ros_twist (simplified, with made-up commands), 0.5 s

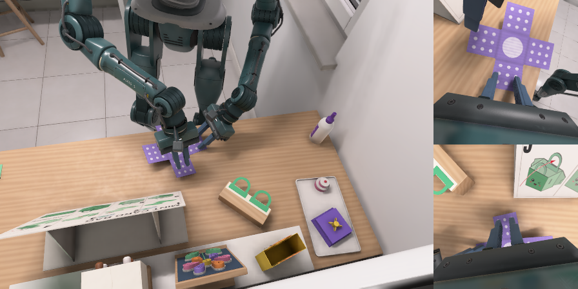R 426 125 60, 32 21 -93, 58 -82 1, 16. L 315 153 16, 38 -53 -76, -82 -58 0, 33. Base. Camera 770 230 812, -49 -2 -87, -19 98 8

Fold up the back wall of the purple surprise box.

right_twist: {linear: {x: 0.058, y: 0.034, z: -0.077}, angular: {x: 0.00, y: 0.00, z: 0.02}}
right_gripper: {position: 0.016}
left_twist: {linear: {x: 0.000, y: 0.000, z: 0.000}, angular: {x: 0.00, y: 0.00, z: 0.00}}
left_gripper: {position: 0.033}
cmd_vel: {linear: {x: 0.000, y: 0.000}, angular: {z: 0.000}}
